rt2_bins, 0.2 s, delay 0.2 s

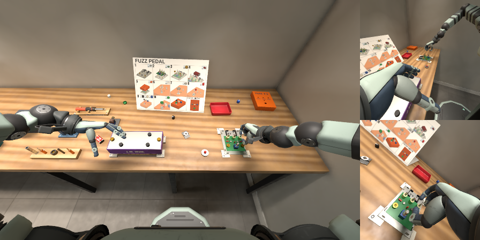R 456 -281 101, 0 22 -97, 100 -4 -1, 12, tips 14 22 91, 14 57 92, 5 36 62, -8 34 55. L 354 239 225, -56 -51 -66, -67 75 -1, 81, tips 13 10 103, 18 -89 104, 3 -89 105, -11 -90 102. Base. Head 0 52. Camera 130 0 646, 62 0 -78, 0 -100 0

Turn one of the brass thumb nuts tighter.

0 128 122 121 152 126 114 218 128 128 128 128 128 128 128 128 128 128 128 128 128 128 128 128 128 128 0 128 128 128 128 128 128 128 128 128 128 128 128 128 128 128 128 128
